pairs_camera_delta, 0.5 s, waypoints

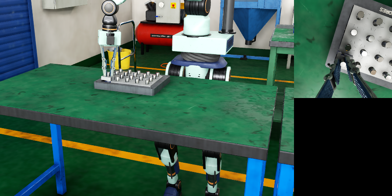R -175 -120 1577, -6 95 29, 97 -1 23, 17. Base. Camera 480, 0 -94 -33

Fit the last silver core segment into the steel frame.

position x=-2 y=+1 z=-1 rotation rx=+1.5 ry=+1.2 rz=-2.8 grip=-17 | base forward=+0 left=+0 turn_left=+0.0
